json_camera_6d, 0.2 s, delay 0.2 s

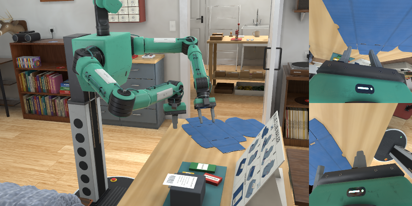R 107 120 1650, 4 94 33, -99 8 -9, 0. L 283 95 1694, 11 96 -27, 99 -8 10, 56. Base. Camera 1563, -4 -95 -32
{"right": {"position": [0.107, 0.120, 1.650], "rotation": [0.111, 0.327, -0.939, -0.993, 0.076, -0.091], "gripper": 0.000}, "left": {"position": [0.283, 0.095, 1.694], "rotation": [-0.073, 0.277, 0.958, 0.992, -0.083, 0.100], "gripper": 0.056}, "base": [0.000, 0.000, 0.000]}

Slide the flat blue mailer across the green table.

{"right": {"position": [0.107, 0.119, 1.650], "rotation": [0.111, 0.325, -0.939, -0.993, 0.076, -0.091], "gripper": 0.001}, "left": {"position": [0.282, 0.094, 1.695], "rotation": [-0.073, 0.278, 0.958, 0.991, -0.083, 0.100], "gripper": 0.056}, "base": [0.020, -0.043, 0.106]}
